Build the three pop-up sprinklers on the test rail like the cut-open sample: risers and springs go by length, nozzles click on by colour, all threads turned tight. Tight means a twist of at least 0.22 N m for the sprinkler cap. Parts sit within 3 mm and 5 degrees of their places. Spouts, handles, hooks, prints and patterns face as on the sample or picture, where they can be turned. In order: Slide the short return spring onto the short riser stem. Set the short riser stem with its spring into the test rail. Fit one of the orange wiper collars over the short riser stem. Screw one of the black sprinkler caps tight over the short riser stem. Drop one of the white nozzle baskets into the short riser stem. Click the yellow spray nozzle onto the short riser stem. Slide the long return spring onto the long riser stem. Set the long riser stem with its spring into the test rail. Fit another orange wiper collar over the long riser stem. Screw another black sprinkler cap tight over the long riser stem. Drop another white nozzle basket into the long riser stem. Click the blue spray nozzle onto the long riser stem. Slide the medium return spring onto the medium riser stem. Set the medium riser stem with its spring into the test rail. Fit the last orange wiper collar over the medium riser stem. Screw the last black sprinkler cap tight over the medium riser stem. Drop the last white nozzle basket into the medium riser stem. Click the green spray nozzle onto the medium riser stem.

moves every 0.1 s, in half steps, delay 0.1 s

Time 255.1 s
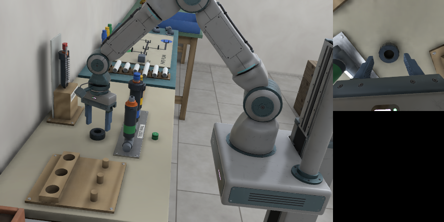C526 R457653514500600500410500543068e523536513

R500500500
hold
R500506500
R497522500
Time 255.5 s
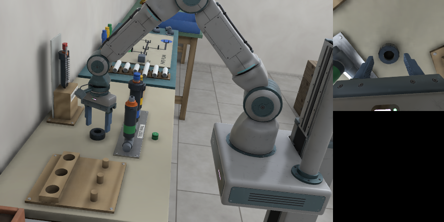C526 R457654514500600500410500544068e522536513

R497534500
R499534502
R500524500
R500512500
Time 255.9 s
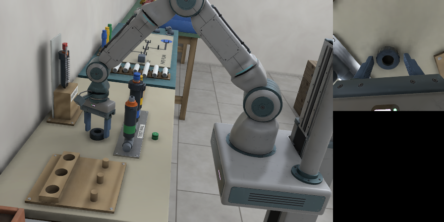C526 R457660514500600500410500544068e519540513

hold
R500500500500500500479
hold
hold
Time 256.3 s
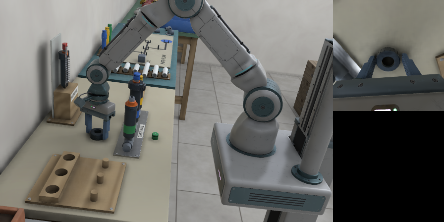C526 R457661514500600500410500544053e519540513

hold
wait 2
R500476500500496500500
R500452500500490500500
R503440500499478502500
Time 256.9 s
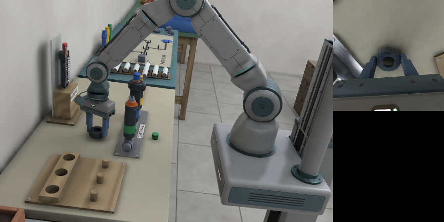C526 R457656514500600500409500541053e521537513

R503442500499468502500
R503444500500462500500
R504442498500460500500
R504442495500462500500
